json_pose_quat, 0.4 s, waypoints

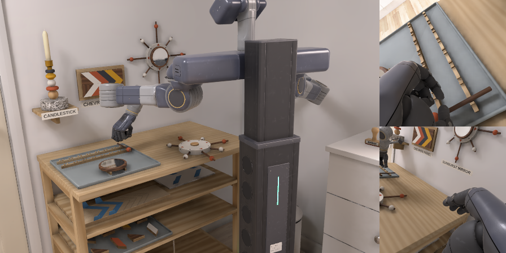R 545 -375 183, -7 59 -80, 64 64 42, 96, tips 15 -12 123, 21 106 124, 4 106 125, -13 107 122, -28 104 102. L 565 339 55, 17 -11 -98, 25 -95 16, 2, tips 18 -35 106, 18 -60 108, 7 -44 74, -10 -40 66, -22 -39 60. Base. Camera -1068 642 580, 90 -35 -27, -37 -93 -3
{"right": {"position": [0.545, -0.375, 0.183], "rotation": [0.138, -0.313, -0.896, -0.282], "gripper": 0.096, "thumb": [0.015, -0.012, 0.123], "index": [0.021, 0.106, 0.124], "middle": [0.004, 0.106, 0.125], "ring": [-0.013, 0.107, 0.122], "little": [-0.028, 0.104, 0.102]}, "left": {"position": [0.565, 0.339, 0.055], "rotation": [0.069, 0.986, 0.133, 0.077], "gripper": 0.002, "thumb": [0.018, -0.035, 0.106], "index": [0.018, -0.060, 0.108], "middle": [0.007, -0.044, 0.074], "ring": [-0.010, -0.040, 0.066], "little": [-0.022, -0.039, 0.060]}, "base": [0.000, 0.000, 0.000]}

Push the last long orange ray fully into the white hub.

{"right": {"position": [0.545, -0.374, 0.183]}, "left": {"position": [0.566, 0.338, 0.042], "thumb": [0.018, -0.034, 0.106], "index": [0.018, -0.059, 0.108], "middle": [0.007, -0.043, 0.074]}}
